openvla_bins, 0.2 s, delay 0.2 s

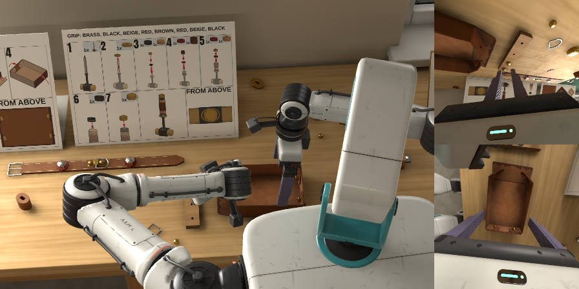R 149 77 1663, -5 64 77, 0 -77 64, 128. L -49 86 1670, -33 3 94, -84 44 -31, 25. Base. Camera 1407, -2 -64 -77

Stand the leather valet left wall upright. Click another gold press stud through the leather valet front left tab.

124 129 130 127 129 128 255 128 128 128 129 127 127 50 128 128 128
